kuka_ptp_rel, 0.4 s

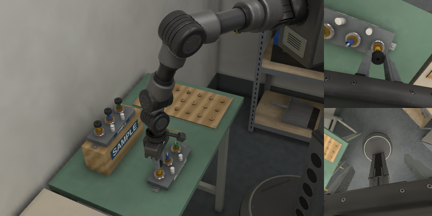R joints 132 15 -83 134 -70 40 -141, 305 -82 478, 0 0 -100, 0 -100 0, 110. L joints 48 110 -127 95 -13 8 123, 9 708 89, 0 0 -100, -73 68 0, 26. Torso joints 896. Base. Camera -889 1000 1125, 72 -26 -64, -37 -93 -5

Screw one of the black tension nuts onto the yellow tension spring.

L: PTP_REL {A1 0.80, A2 -1.19, A3 -1.95, A4 -0.96, A5 1.30, A6 -0.05, A7 0.44}
L: GRIP(16.6)
